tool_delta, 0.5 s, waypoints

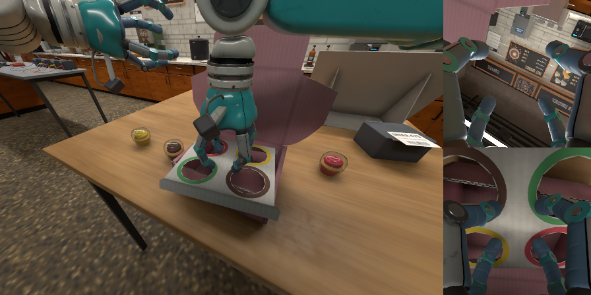R 10 175 213, -1 100 1, -47 -1 88, 48, tips 0 -29 122, 31 0 123, 0 32 124, -33 0 123. L -118 -2 375, 78 14 60, -37 89 28, 74, tips 0 44 123, 43 0 123, 0 -43 123, -43 0 123. Base. Head 5 36. Camera 1150, 0 58 81, 100 0 0

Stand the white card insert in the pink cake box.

R471540476471469519485t500522490i467500483m500464482r535500483 L378495518489447482501t500500500i500500500m500500500r500500500 B500500500
